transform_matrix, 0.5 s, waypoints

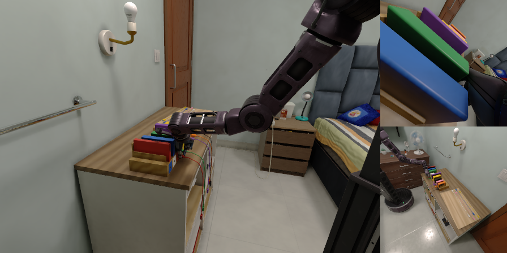R 251 -581 811, 4 -3 -100, -62 -79 0, 10, tips 13 29 104, 22 51 105, 4 52 105, -9 36 47, -18 35 42. Base. Camera 508 121 1214, -36 -87 -34, -92 38 3
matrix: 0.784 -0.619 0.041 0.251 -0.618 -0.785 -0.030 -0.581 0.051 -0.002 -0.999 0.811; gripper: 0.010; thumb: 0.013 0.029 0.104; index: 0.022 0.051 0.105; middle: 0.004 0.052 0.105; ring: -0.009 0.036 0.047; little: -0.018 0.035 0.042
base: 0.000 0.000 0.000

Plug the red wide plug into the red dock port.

matrix: 0.792 -0.609 0.049 0.258 -0.608 -0.793 -0.032 -0.584 0.058 -0.004 -0.998 0.811; gripper: 0.000; thumb: 0.016 0.056 0.092; index: 0.018 0.037 0.100; middle: 0.004 0.038 0.099; little: -0.018 0.034 0.043
base: 0.000 0.000 0.001
